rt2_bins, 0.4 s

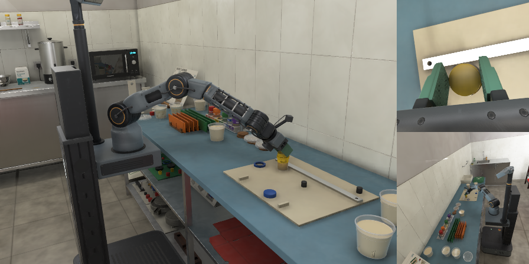R 583 -457 892, 69 -4 -72, -6 -100 0, 43. Base. Camera -293 -1484 1390, 41 86 -30, 89 -44 -4

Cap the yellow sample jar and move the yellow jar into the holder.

0 131 140 145 129 128 133 164 128 128 128
